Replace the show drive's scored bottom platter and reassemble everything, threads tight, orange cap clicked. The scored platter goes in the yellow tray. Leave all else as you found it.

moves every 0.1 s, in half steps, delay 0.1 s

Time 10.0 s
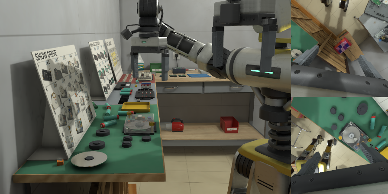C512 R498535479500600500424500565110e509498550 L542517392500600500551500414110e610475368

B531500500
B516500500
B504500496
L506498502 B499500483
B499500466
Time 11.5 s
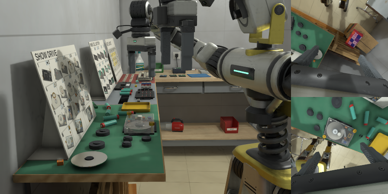C512 R495535501500600500444500583110e521498566 L513517406500600500526500404110e570475363

hold
hold
hold
R493518510500536500460 L515500486
R486536519500574500460 L533500472
R483546522500592500460 L550500460
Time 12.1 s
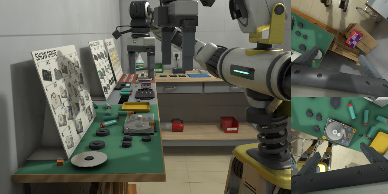C512 R494536502500600500453500588105e521499567 L515517405500600500526500404110e571476362

R481548523502598501460e511512516 L561500451
R479550525502602501465 L565500446
R479550525500602500500 L561500448e559528461
R481552526500602500500 L548500459e547524473
R481550526502602501500 L534500471e531520481
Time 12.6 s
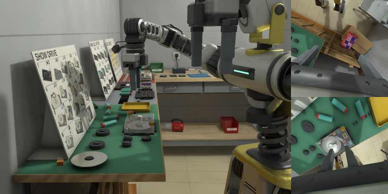C512 R489550508500600500543500590030e523504571 L531517392499600500526501404110e587483350

R479550525500602500500 L519500484
R479548525500600500500
R482544524500590500500
R486538519500576500500e504508505
R492522511502546501500
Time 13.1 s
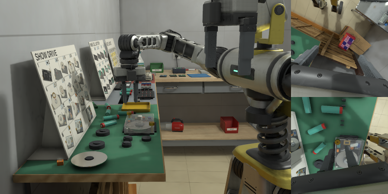C512 R483563515500600500598500518030e525509574 L536517388500600500526500403110e591485348

hold
hold
hold
R498516499500526500500
R498530499500550500500
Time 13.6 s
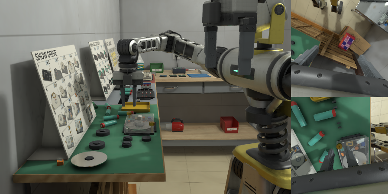C512 R482566517500600500600500498030e525509575 L536517388500600500526500404110e591485348

R500532500500542500500
R500528500498524499500
R500520500500510500500
R500510500
R500504500500500500500
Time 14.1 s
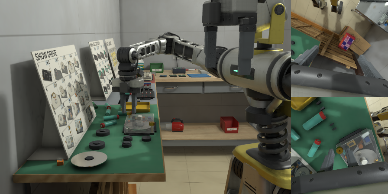C512 R482574517500600500595500468030e524511574 L536517388500600500526500404110e591485348

R500500500500500500478
R500500500
hold
hold
hold
hold
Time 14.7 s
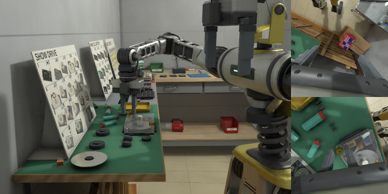C512 R482574517500600500595500468018e524511574 L536517388500600500526500404110e591485348

hold
hold
R500500500498450499500
R500500500498400499500
R500500500500384500500
R500500500500384500500
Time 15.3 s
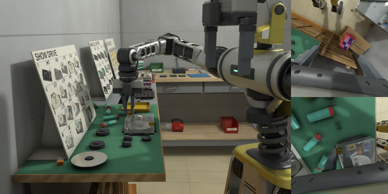C512 R482574516500600500600500505016e524512575 L536517388500600500526500404110e591485348

R500500500500384500500
R500500500499384502500
R500500500499384502500
R500500500500384500500e502498501
R498500499500384500500
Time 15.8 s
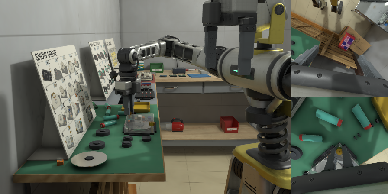C512 R482574517500600500540500592016e524515575 L536517388500600500526500404110e591485348

R498500499500382500500
R500500500500382500500
R500500500498384499500e500500500
R500500500498384499500
R500500500500384500500
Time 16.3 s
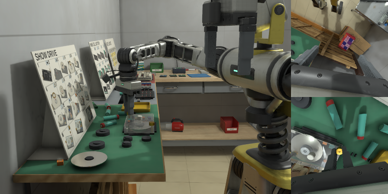C512 R482574517500600500435500576016e524515575 L536517388500600500526500403110e591485348

R500500500500384500500
R500500500500382500500e502498501
R500500500500382500500
R500500500500384500500
R500500500498384499500
